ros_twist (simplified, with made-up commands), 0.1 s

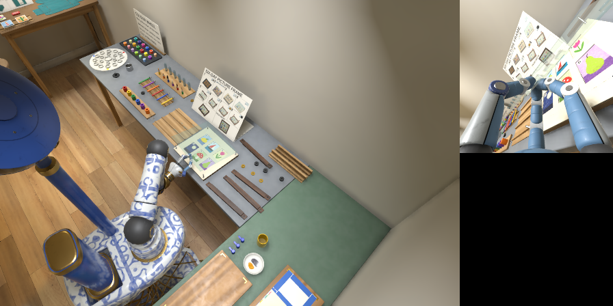R 453 351 921, 96 29 5, 5 3 -100, 0, tips 0 -9 145, 4 4 143, -6 4 143. Base. Camera 130 -519 2186, 33 49 -81, 82 -57 0

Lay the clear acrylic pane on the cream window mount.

twist: {linear: {x: 0.000, y: -0.017, z: -0.053}, angular: {x: -0.10, y: -0.21, z: 0.13}}
gripper: {position: 0.028}
thumb: {thumb_x: 0.000, thumb_y: 0.000, thumb_z: 0.000}
index: {index_x: 0.000, index_y: 0.000, index_z: 0.000}
middle: {middle_x: 0.000, middle_y: 0.000, middle_z: 0.000}
cmd_vel: {linear: {x: 0.000, y: 0.000}, angular: {z: 0.00}}
